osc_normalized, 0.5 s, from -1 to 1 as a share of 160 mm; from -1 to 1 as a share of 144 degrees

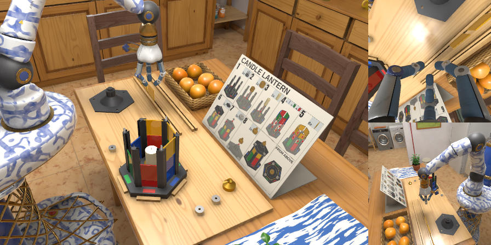R 447 -184 164, -2 0 -100, 98 -18 -2, 25, tips 0 -21 146, 18 10 146, -18 11 147. Base. Camera -291 -900 763, 63 47 -61, 62 -79 3

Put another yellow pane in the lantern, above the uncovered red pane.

[0.406, 0.400, -0.231, -0.005, -0.002, -0.091, 0.64, 0.000, 0.000, 0.000, 0.000, 0.000, 0.000, 0.000, 0.000, 0.000, 0.000, 0.000, 0.000]
